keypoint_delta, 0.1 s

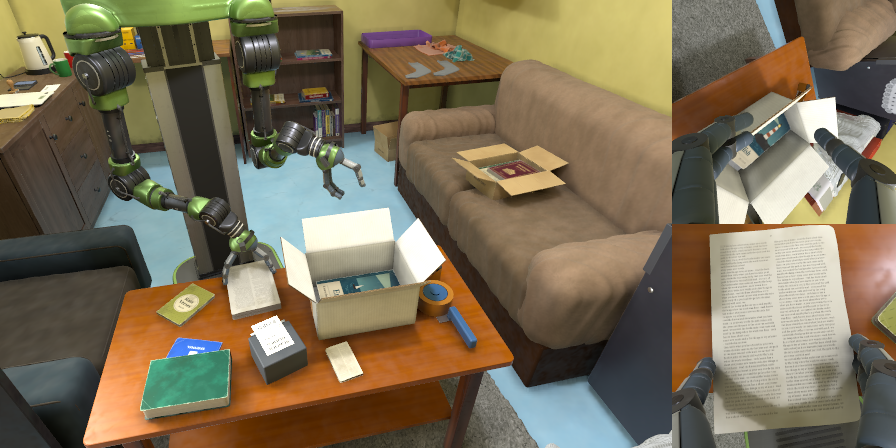R -304 930 1032, 10 90 -42, -95 -3 -30, 126, tips 0 -82 140, 12 76 144, -12 79 143. L 32 652 1119, 54 82 -19, 78 -57 -26, 67, tips 0 42 146, 12 -41 147, -12 -42 147. Base. Camera 956, -1 58 82, 100 2 0

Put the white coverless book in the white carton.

R479500525503503514509502496t500521508i500484505m500483506 L500500499504498500497503502t500500500i500499499m500499500 B500500500
